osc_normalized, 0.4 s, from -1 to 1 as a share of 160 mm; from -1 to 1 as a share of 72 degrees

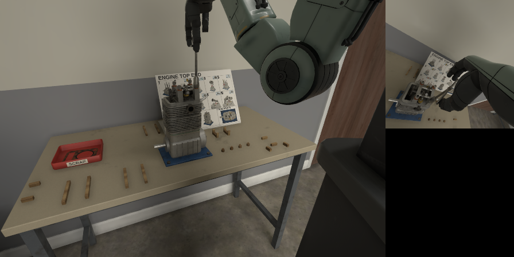R 471 269 1181, 10 2 -99, 98 19 10, 70, tips 19 11 148, 31 101 150, 8 101 150, -13 48 79. Base. Camera -214 221 1218, 89 7 -45, 8 -100 -1

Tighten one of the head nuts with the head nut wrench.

[0.002, 0.002, 0.006, 0.004, -0.002, -0.024, -0.22, 0.000, 0.000, 0.000, 0.000, 0.000, 0.000, 0.000, 0.000, 0.000, 0.000, 0.000, 0.000, 0.000, 0.000, 0.000]
